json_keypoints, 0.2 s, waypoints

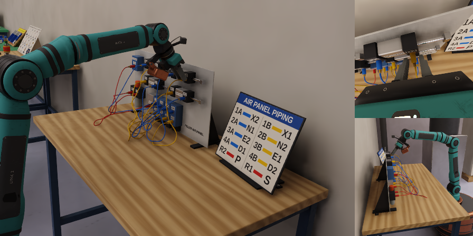R 781 285 301, 58 13 -80, 22 -98 0, 28. Base. Camera 193 -1059 617, 38 87 -32, 92 -38 5
{"arm": {"points": [710.6, 268.9, 396.6, 775.7, 307.9, 300.7, 786.0, 261.5, 300.6]}, "base": [0.0, 0.0, 0.000]}

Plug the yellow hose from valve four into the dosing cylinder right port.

{"arm": {"points": [686.2, 263.8, 418.5, 751.3, 302.9, 322.6, 761.6, 256.5, 322.5]}}
